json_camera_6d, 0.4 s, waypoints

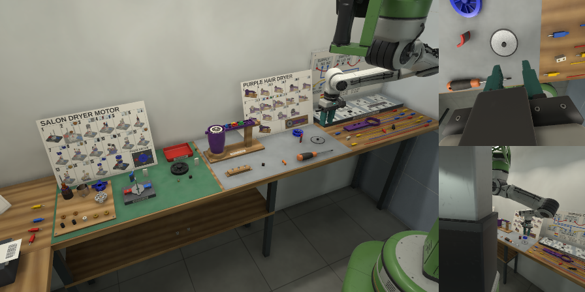R 526 -120 1390, 3 84 54, 90 -25 34, 36. Base. Camera 793, -3 -83 -55
{"arm": {"position": [0.526, -0.120, 1.390], "rotation": [-0.425, -0.482, 0.766, 0.905, -0.253, 0.343], "gripper": 0.036}, "base": [0.000, 0.000, 0.000]}

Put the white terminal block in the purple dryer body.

{"arm": {"position": [0.658, -0.084, 1.430], "rotation": [-0.456, -0.475, 0.752, 0.889, -0.271, 0.368], "gripper": 0.036}, "base": [0.000, 0.000, 0.000]}
